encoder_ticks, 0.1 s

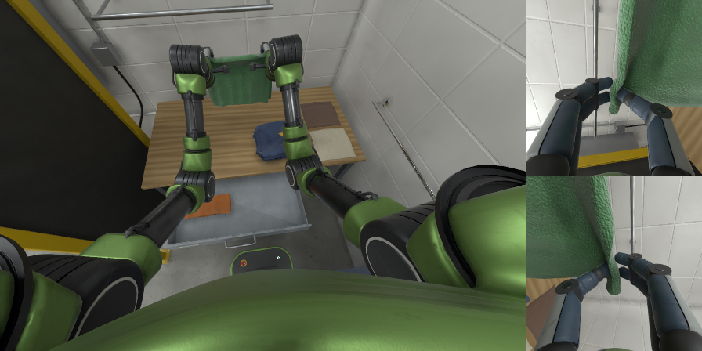R joints -9 41 98 -1 -99 2, 812 -118 1373, 98 10 -17, 17 0 98, 2, tips 0 -8 143, 12 9 146, -12 11 146. L joints -11 41 98 -3 -99 4, 810 96 1371, 98 -10 -17, -17 0 -99, 1, tips 0 8 143, 12 -10 146, -12 -10 145. Torso joints 763. Base. Head -8 62. Camera 100 -9 1749, 46 -6 -88, -14 -99 0
1948,2516,3168,2033,917,2076,2,0,-8,143,12,9,146,-12,11,146,1920,2517,3162,2014,923,2095,1,0,8,143,12,-10,146,-12,-10,145,763,0,0,2048,1958,2754

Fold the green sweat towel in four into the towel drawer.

1943,2405,3262,2035,935,2083,0,0,2,138,12,-1,142,-12,1,142,1908,2410,3253,2008,936,2107,0,0,-2,138,12,0,141,-12,-1,142,763,0,0,2048,1958,2754
